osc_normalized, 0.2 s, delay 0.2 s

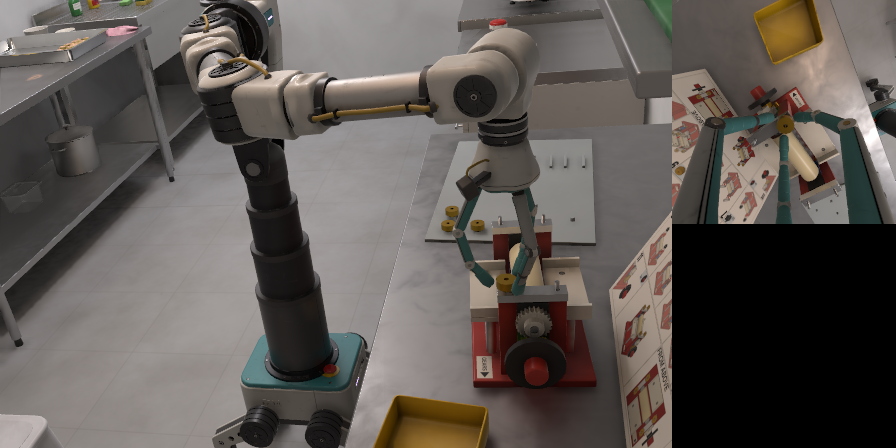R 558 -605 177, 0 0 -100, -51 86 0, 35, tips 0 -24 199, 20 12 200, -21 12 200. Base. Camera 590 -1459 727, -26 85 -46, 97 22 -13

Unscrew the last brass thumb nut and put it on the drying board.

[-0.002, 0.004, 0.002, 0.003, 0.000, -0.484, 0.68, 0.000, 0.032, 0.000, -0.030, -0.019, 0.000, 0.031, -0.018, 0.000, 0.000, 0.000, 0.000]
